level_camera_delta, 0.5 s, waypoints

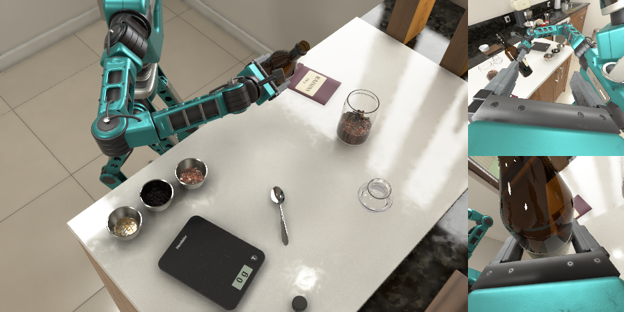R 118 909 926, 51 36 78, 61 50 -62, 79. L -31 695 1288, -12 28 -95, -95 24 19, 94. Camera 1109, 1 81 58, 100 -1 0

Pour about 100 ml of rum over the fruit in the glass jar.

R551509552528495528482 L500500500500500500500
